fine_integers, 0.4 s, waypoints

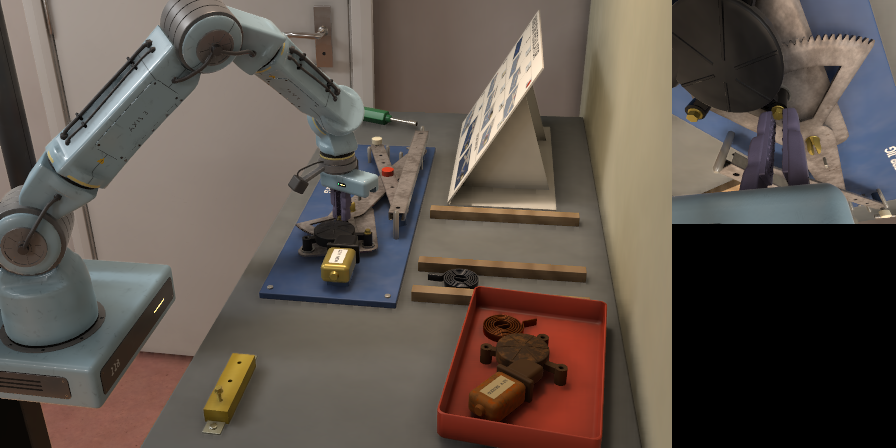R 477 331 53, 0 0 -100, -90 45 0, 8. Base. Camera 768 -1007 727, -19 87 -46, 98 20 -4
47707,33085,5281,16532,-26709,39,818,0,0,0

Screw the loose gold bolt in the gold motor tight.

48001,33041,5277,9733,-29857,31,34,0,-4,0
